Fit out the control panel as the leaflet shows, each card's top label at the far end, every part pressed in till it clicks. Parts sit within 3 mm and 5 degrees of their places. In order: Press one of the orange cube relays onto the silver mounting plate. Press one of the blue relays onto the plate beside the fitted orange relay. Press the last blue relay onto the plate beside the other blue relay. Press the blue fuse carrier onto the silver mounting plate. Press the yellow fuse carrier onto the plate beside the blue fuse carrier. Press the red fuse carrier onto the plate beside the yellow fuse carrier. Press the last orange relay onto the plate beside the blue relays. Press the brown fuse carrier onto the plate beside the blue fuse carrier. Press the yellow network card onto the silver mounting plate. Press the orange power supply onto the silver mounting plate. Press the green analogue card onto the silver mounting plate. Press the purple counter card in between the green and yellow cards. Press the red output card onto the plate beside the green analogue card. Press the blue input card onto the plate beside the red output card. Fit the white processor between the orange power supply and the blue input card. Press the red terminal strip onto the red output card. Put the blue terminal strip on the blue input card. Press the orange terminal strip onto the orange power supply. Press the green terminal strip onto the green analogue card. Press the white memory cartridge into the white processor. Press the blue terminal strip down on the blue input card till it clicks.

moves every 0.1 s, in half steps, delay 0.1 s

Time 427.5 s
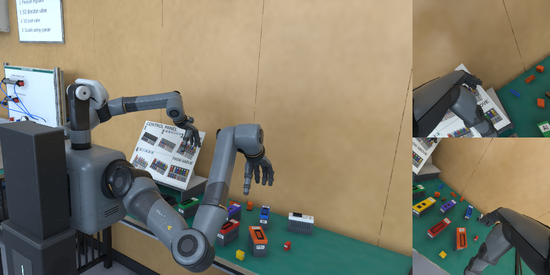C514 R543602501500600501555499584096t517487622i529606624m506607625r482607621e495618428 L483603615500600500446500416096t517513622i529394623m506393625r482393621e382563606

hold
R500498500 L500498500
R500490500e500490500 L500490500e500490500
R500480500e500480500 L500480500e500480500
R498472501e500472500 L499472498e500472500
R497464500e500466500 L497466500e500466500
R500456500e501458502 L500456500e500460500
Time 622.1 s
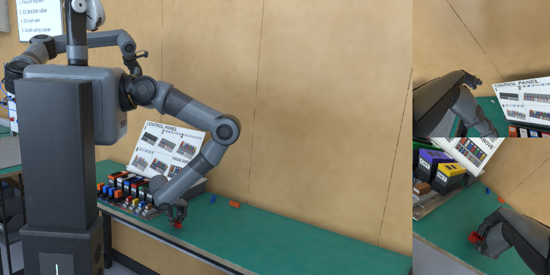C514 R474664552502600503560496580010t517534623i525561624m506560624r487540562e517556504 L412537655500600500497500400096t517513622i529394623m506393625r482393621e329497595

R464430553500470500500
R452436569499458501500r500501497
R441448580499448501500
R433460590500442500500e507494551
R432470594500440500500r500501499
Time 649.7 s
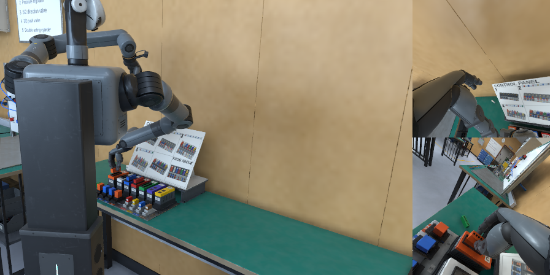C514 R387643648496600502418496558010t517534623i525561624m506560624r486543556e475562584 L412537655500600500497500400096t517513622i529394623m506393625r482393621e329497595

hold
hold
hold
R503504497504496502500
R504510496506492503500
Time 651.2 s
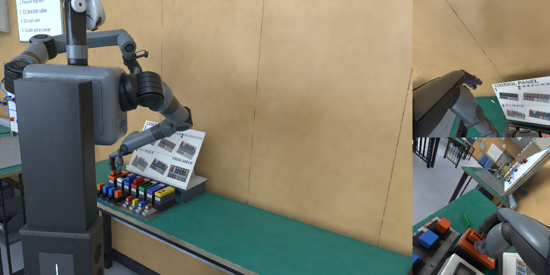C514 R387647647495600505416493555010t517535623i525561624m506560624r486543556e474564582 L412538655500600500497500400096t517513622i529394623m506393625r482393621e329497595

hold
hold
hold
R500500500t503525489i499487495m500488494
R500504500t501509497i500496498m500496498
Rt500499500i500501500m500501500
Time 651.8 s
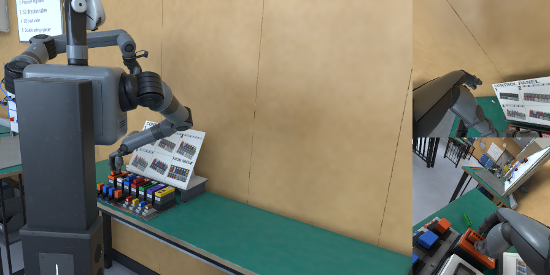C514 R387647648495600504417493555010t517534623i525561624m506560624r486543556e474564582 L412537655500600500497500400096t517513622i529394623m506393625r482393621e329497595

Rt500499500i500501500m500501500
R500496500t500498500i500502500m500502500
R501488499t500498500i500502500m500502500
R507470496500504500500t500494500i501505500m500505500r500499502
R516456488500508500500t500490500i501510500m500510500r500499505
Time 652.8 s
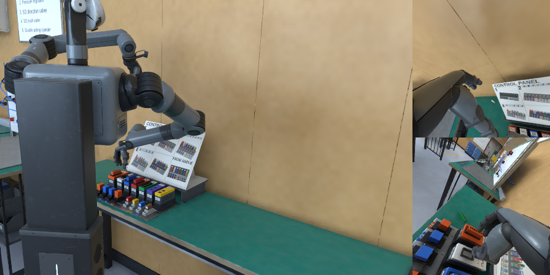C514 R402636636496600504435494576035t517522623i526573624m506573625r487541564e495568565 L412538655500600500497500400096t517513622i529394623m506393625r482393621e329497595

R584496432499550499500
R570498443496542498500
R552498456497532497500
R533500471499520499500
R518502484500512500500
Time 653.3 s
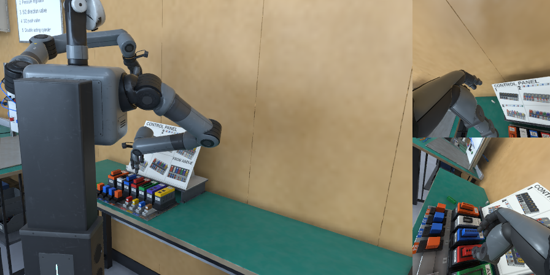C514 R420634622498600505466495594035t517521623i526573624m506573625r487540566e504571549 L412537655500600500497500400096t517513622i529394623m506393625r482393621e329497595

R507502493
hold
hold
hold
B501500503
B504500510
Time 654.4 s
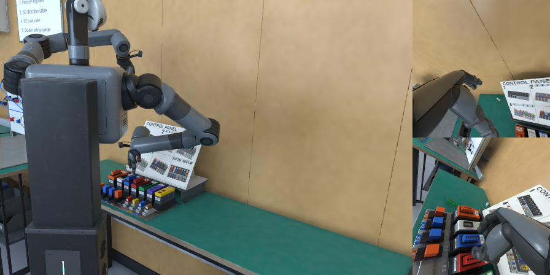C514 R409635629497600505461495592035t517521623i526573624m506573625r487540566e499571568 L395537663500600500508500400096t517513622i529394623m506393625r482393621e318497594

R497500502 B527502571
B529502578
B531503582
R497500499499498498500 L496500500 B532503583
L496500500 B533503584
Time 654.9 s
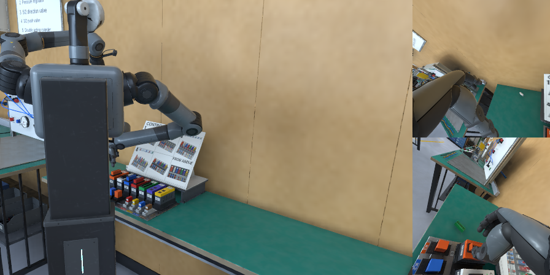C514 R379635643496600504441495580035t517521623i526573624m506573625r487540566e482571601 L357537672500600500531500405096t517513622i529394623m506393625r482393621e300497588

R497500499500500500500 B532503580
B531503577
B528503571
B526502564
B523502554
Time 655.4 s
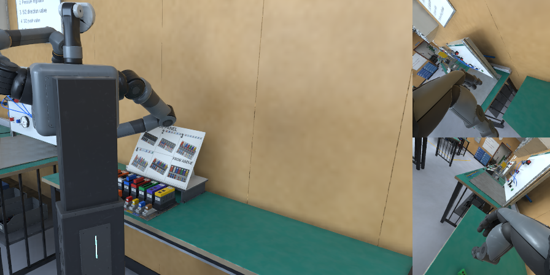C514 R337635649496600502420495559035t517521623i526573624m506573625r487540566e448571639 L308538671500600500557499418096t517513622i529394623m506393625r482393621e278497573

R504498500 L504498498 B519502545
R504500500 B515501536
L506498500 B511501524
R504498498 B506501513
R506498500 L506498500
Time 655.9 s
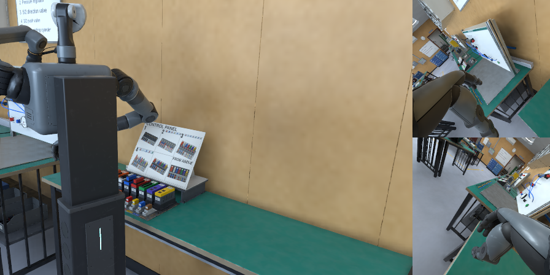C514 R313635648496600502411495545035t517521623i526573624m506573625r487540566e425571656 L281538664501600500570499428096t517513622i529394623m506393625r482393621e267497563

hold
hold
hold
hold
R504504500500502500500 B500500500
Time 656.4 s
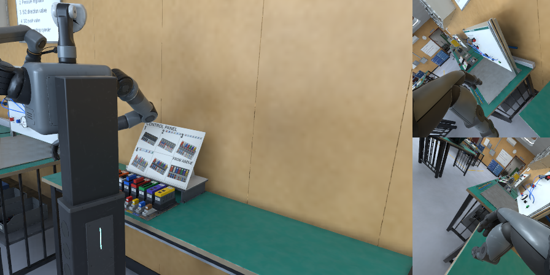C514 R314635648495600502411495545035t517521623i526573624m506573625r487540566e425571656 L282537664500600500570500428096t517513622i529394623m506393625r482393621e268497563

R514508501500506500500
R532516504500514500500
R548526507500522500500
R568540510500532498500
R584550510500538498500
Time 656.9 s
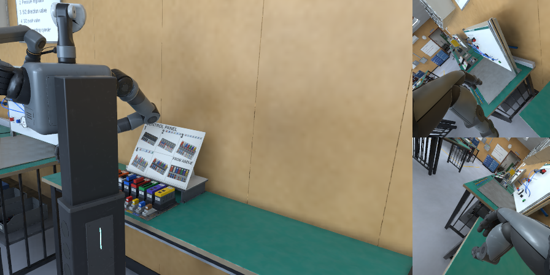C514 R320638648495600502416495554035t517521623i526573624m506573625r487540566e430572653 L281537664500600500570500428096t517513622i529394623m506393625r482393621e268497563

R594558511500544498500e558508457
R598560511500546498500e554504457
R596558511500544500500e548504456
R590554511502542500500e542504458
R574544510502534498500
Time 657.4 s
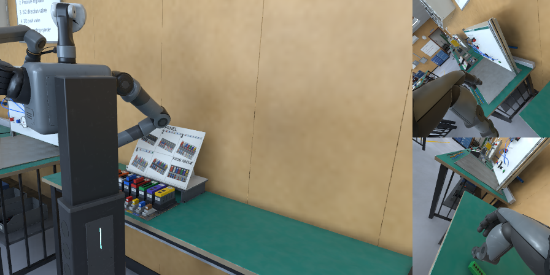C514 R345653652497600503443496582035t517521623i526573624m506573625r487540566e445574642 L281537664500600500570500428096t517513622i529394623m506393625r482393621e268497563

R558534507500526498500
R536522504500516498500
R520512503502510498500
hold
R502502500
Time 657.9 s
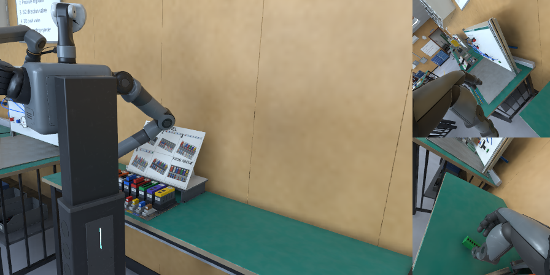C514 R358661653498600504462496592035t517521623i526573624m506573625r487540566e450575636 L281537664500600500570500428096t517513622i529394623m506393625r482393621e268497563

hold
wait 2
R498506498498500502500t500504500i500496500m500495500
R498514498
R498524498i500496500m500495500
R498530498t500503500i500496500m500495500
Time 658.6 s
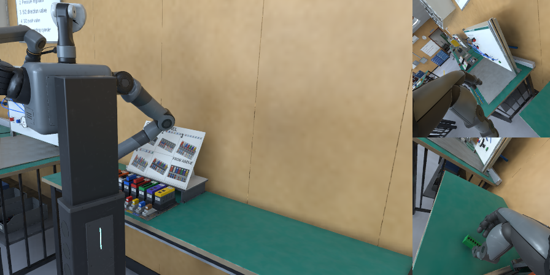C514 R359663653498600504463496593029t517524623i526570624m506569625r487540566e450575635 L281537664500600500570500428096t517513622i529394623m506393625r482393621e268497563

R498526500i500496500m500495500
R500518500t500503500i500496500m500495500
R500510500500502500500t500503500i500496500m500495500
Rt500503500i500496500m500495500
Rt500503500i500496500m500495500
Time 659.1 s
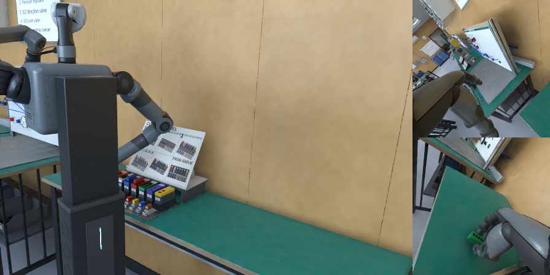C514 R358669653498600503463496593019t517528623i525564624m506562625r487540566e448579633 L281537664500600500570500428096t517513622i529394623m506393625r482393621e268497563

Rt500503500i500495500m500495500
Rt500499500i500495500m500500499
Rt499500500i500499500m500498499
Rt501514496i500495498m500493497r500500499
R500492500t503528490i499489495m500487494r500500497
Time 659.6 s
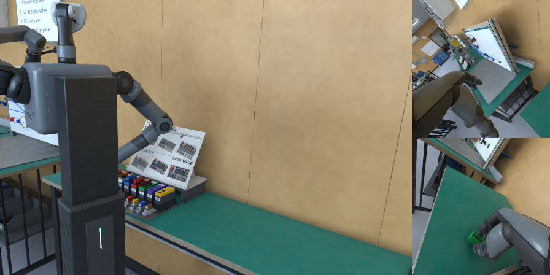C514 R358669653498600503463496593014t517528624i525559625m506558624r487540566e448579633 L281537664500600500570500428096t517513622i529394623m506393625r482393621e268497563

R502482500t505536484i499484493m500483491
R504462498t504534485r500500497e511480515
R506442496500498500500i499483493m500482491r500500497
R514420493500496500500
R529406487500494500500r500500497
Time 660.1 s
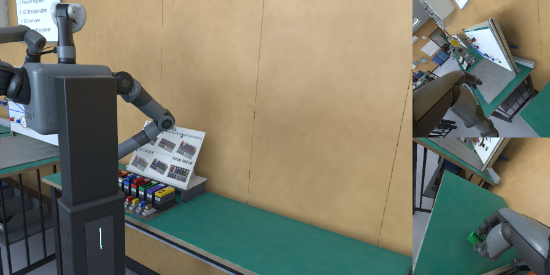C514 R359661653498600504463496593010t517532623i525558624m506557625r487540562e451575636 L281538664500600500570500428096t517513622i529394623m506393625r482393621e268497563

R547402478500490500500e551406517
R564410469500486500500m500482490r500501497e551380519
R582428460500482500500e547356516
R597448453500480498500e527344517
R603470447500478498500t505533485r500501499
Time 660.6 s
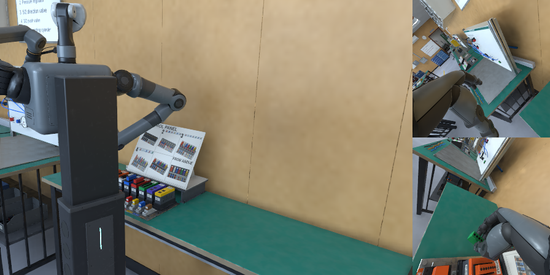C514 R373637646497600504453495588010t517532623i525558624m506557625r487541558e463547640 L281537664500600500570500428096t517513622i529394623m506393625r482393621e268497563

R609488446498476500500
R613502442498474500500
R613510444498474500500
R615514444498474500500
R615516444498476500500
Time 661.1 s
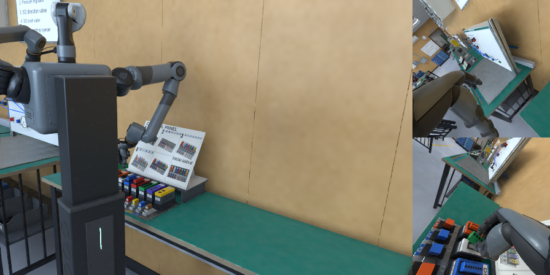C514 R401634632496600504435495575010t517532623i525559624m506557625r487542557e461516644 L281538664500600500570500428096t517513622i529394623m506393625r482393621e268497563

R609518446498476500500
R601522449498478498500
R580526460500482498500
R558528471500488500500
R531522484498494500500
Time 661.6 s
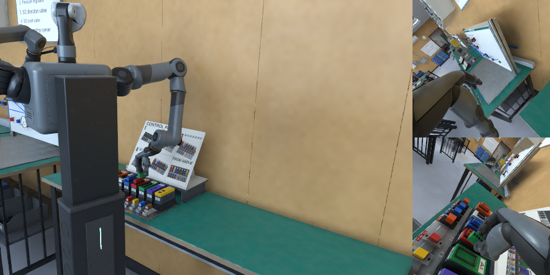C514 R428639618496600503420495560010t517532623i525559624m506557625r487542557e462516642 L281537664500600500570500428096t517513622i529394623m506393625r482393621e268497563

R514516493
R504508498500498498500
hold
R500500500
R500500500
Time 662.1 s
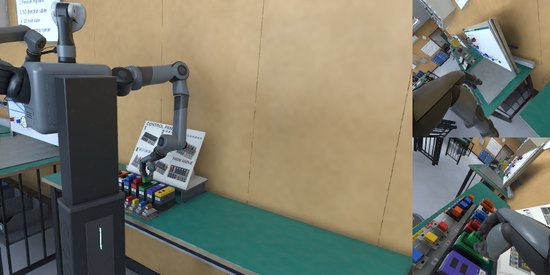C514 R432643616496600503418495557010t517532623i525559624m506557625r487542557e465519640 L281538664500600500570500428096t517513622i529394623m506393625r482393621e268497563

hold
hold
R496504498504494500500
R492508496506486502500
R492510498506486502500
R496514500506490502500
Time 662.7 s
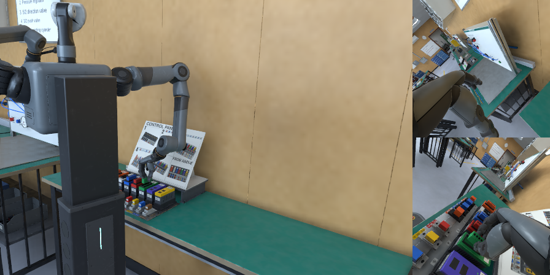C514 R431644616495600505415493552010t517532623i525559624m506557625r487542557e465520639 L281537664500600500570500428096t517513622i529394623m506393625r482393621e268497563

R498518498
R500520498m500481489r500501499
R500522500
R498524500
R500520500
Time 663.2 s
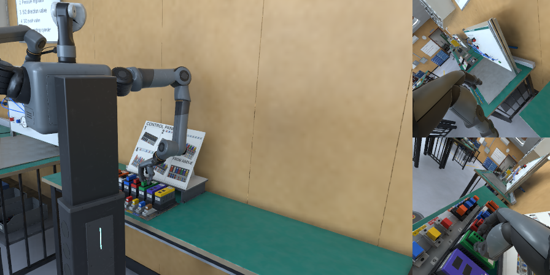C514 R431649616494600507413491549009t517532623i525558624m506556624r486543556e468524637 L281537664500600500570500428096t517513622i529394623m506393625r482393621e268497563

R500518500m500483491
hold
hold
hold
hold
R500506500
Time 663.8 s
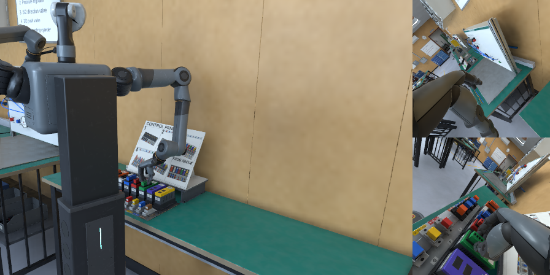C514 R431649616494600507413491549009t517531623i525558624m506556624r486543556e468524637 L281538664500600500570500428096t517513622i529394623m506393625r482393621e267497563

R500496502
R500496500
R500496500500500500500
hold
hold
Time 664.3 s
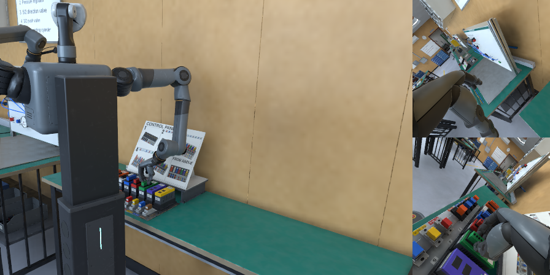C514 R431648616495600507413492549010t517532623i525558624m506557625r486543556e467524637 L281537665500600500570500428096t517513622i529394623m506393625r482393621e268497563

R500502500t502525491i499487495m500487493
R500504500t501509498i500496499m500495498
R500504500t500499500i500501500m500501500
R500502500t500499500i500501500m500501500
R500496500t500499500i500502500m500502500
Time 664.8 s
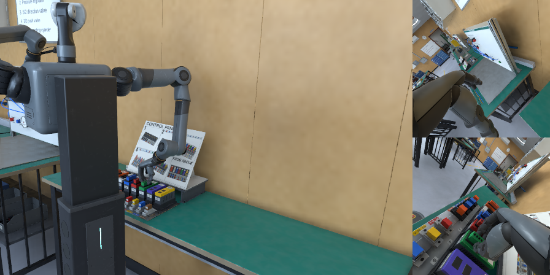C514 R431649616495600507413492549013t517529623i525560625m506558625r486543556e467524637 L281537664500600500570500428096t517513622i529394623m506393625r482393621e268497563

R500486500t500499500i500502500m500502500
R496466504500504500500t500496500i501506500m500507500r500499502
R487448511500508500500t500491500i501509500m500512500r500499505
R473438527498518500500t500493500m500510500r500499505
R454438544498530500500t500498500r500499505
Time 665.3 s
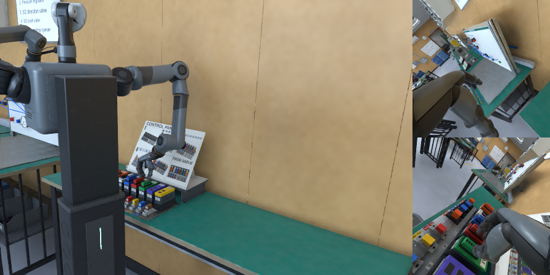C514 R428638619495600506417492555031t517522623i525569625m506569625r487542560e462515642 L282537664500600500570500428096t517513622i529394623m506393625r482393621e268497563

R435454563498542500500i500502500r500499505
R422474576498550502500r500499505
R416494582498556502500
R411510583498558502500
R411520583500558500500
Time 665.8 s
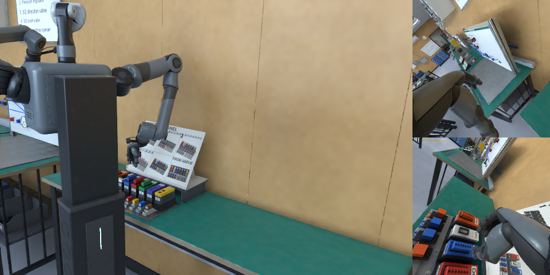C514 R410632636497600505446494584032t517522623i526571625m506571625r487540566e456510646 L281538664500600500570500428096t517513622i529394623m506393625r482393621e268497563

R411524583500558500500
R415528586500558500500
R419530588500558500500
R425532592500560500500e484654491
R435532599500562500500e458640504
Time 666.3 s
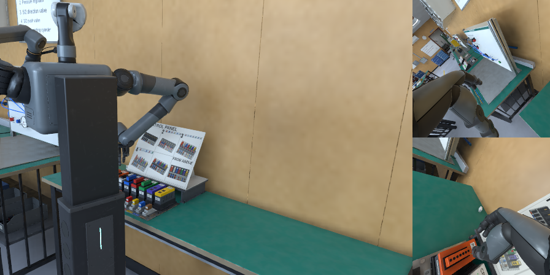C514 R388639660499600504498496600032t517523623i526571625m506571625r487540567e465538640 L282537664500600500570500428096t517513622i529394623m506393625r482393621e268497563

R448532605498562498500e441622509
R462532610498562498500e431600512
R480532613500562498500
R496530616502560498500
R508530619502558498500
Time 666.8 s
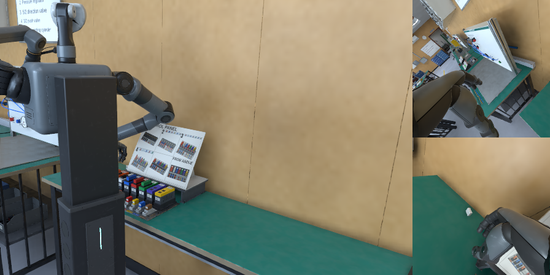C514 R379647688501600502553498585032t517523623i526571625m506571625r487540567e449568643 L281537664500600500570500428096t517513622i529394623m506393625r482393621e268497563

R516530619502558498500
R520530613502556498500e418528528
R521532603502550498500e414520530
R516534583504538498500e421516524
R511534559504528498500
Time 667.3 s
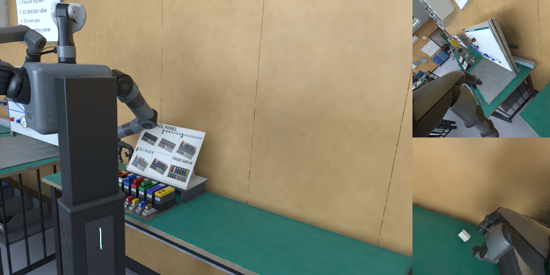C514 R383657719503600501589497546032t517523623i526571625m506571625r487540567e424579650 L281538665500600500570500428096t517513622i529394623m506393625r482393621e268497563

R508526532502516498500
R505516514502506500500
R502508504502502500500
hold
hold
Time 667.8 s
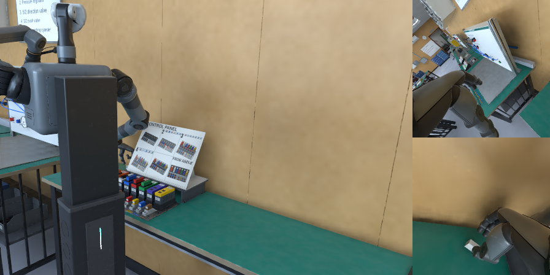C514 R384661724504600501592496539032t517523623i526571625m506571625r487540567e417580651 L281537664500600500570500428096t517513622i529394623m506393625r482393621e268497563

hold
hold
R498506500t500504500i500495500m500494500
R498514498502500500500
R496522498502502500500t500504500i500495500m500494500
R496526498t500503500i500495500m500494499
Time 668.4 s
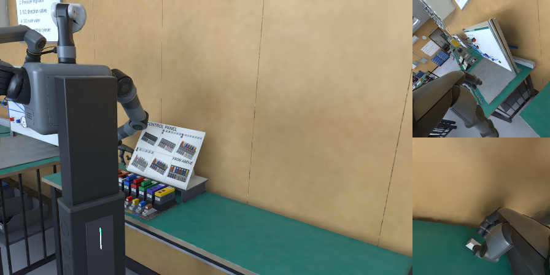C514 R384663724504600502592496538023t517526623i525566625m506565625r487540567e415581651 L281537664500600500570500428096t517513622i529394623m506393625r482393621e268497563

R496524500t500503500i500495500m500494500
R500518500t500503500i500495500m500495500
Rt500504500i500495500m500495500
R500502500t500504500i500495500m500494500
Rt500504500i499495500m500495500
